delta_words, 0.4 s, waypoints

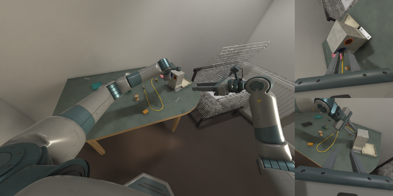R 305 389 484, -55 54 63, 75 0 66, 46. L 182 461 723, 32 67 66, 6 69 -73, 30. Base. Camera 593, 0 71 70, 100 0 0

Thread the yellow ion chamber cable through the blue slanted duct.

R right 0 L left 38 up 2 near 7 tipnear 2 cw 3 tipright 7 open 15 B500500500
